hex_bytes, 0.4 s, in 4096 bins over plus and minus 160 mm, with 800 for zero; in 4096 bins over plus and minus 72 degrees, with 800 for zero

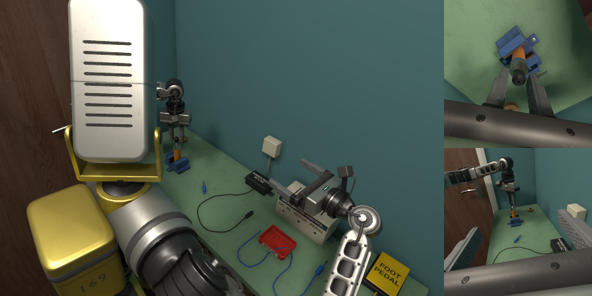R 206 467 547, -61 7 79, 78 -10 62, 110. L -142 622 912, 0 100 0, -99 0 10, 27. Base. Camera 766, 4 59 81, 100 -6 0

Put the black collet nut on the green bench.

8008008008008008000008008008008008008D3FFF800800800
